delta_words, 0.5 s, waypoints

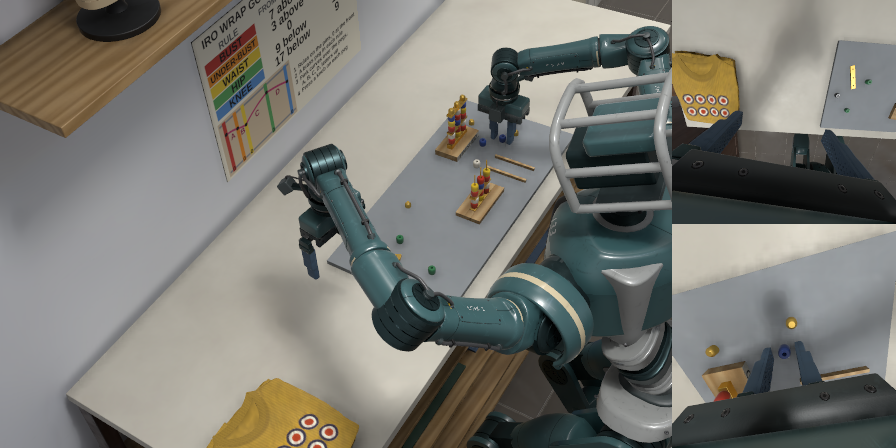R 252 1455 1650, 0 100 1, 82 0 -57, 31. L -121 1202 1086, 0 100 0, 68 0 73, 110. Base. Camera 2289, -7 72 69, 99 10 0

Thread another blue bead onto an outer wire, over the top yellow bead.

R right 0 close 31 L right 0 B500499500
